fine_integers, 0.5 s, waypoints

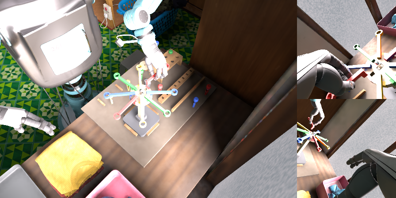R 447 -283 353, 26 22 -94, 72 61 34, 96, tips 15 -12 123, 21 106 124, 4 106 125. L 506 159 288, 1 0 -100, -100 -5 -1, 5, tips 15 -37 124, 21 -56 126, 4 -57 125. Base. Camera 879 -238 991, -37 37 -85, 68 73 2
44736,-28305,35269,12471,26809,4682,9600,1504,-1202,12308,2120,10564,12425,408,10634,12532,50617,15909,28803,-22747,21586,-168,505,1516,-3669,12407,2125,-5626,12574,396,-5721,12497,0,0,0

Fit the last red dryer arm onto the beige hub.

44741,-28245,35311,12465,26810,4687,9600,1500,-1198,12309,2123,10560,12426,403,10630,12534,50670,14495,27752,-23302,20981,-165,0,1707,-5146,11913,1998,-4622,12115,437,-5237,12254,2,2,1
